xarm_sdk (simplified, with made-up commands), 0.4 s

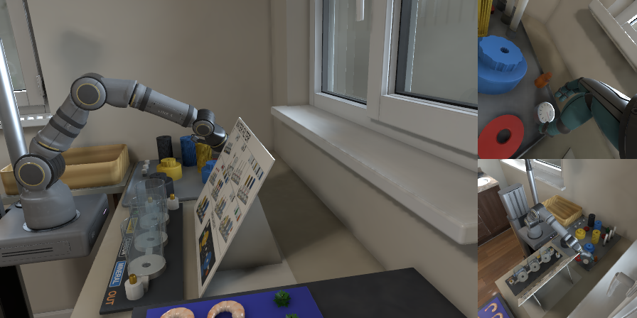R 606 83 62, 0 0 -100, 86 50 0, 58, tips 13 4 104, 18 75 105, 3 75 105. Base. Camera 484 -1009 449, 12 95 -29, 99 -14 -5
arm.set_servo_cartesian([606.2, 83.0, 62.0, 179.9, 0.0, 120.1])
arm.set_gripper_position(612)
arm.move_thumb(12.8, 4.1, 104.3)
arm.move_index(17.7, 74.8, 105.1)
arm.move_middle(3.4, 74.7, 105.2)
base.move(0.0, 0.0, 0.0)

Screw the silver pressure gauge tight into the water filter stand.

arm.set_servo_cartesian([605.0, 82.4, 35.3, 179.9, 0.0, 120.2])
arm.set_gripper_position(610)
arm.move_thumb(12.8, 4.0, 104.0)
arm.move_index(17.7, 74.5, 104.8)
arm.move_middle(3.5, 75.0, 105.3)
